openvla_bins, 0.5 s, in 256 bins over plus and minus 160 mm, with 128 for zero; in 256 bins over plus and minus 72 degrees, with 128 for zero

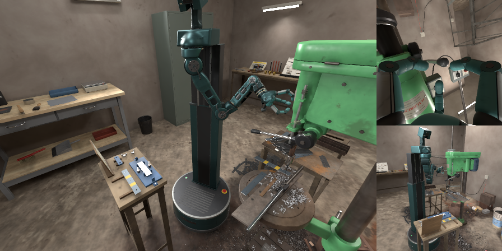R 562 -113 918, 88 36 -31, 43 -89 17, 47, tips 0 -32 137, 28 16 137, -28 16 136. Base. Camera 1503, -4 -88 -47

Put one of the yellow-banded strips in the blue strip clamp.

105 223 175 126 79 165 81 128 128 128 128 128 128 128 128 128 128 128 128
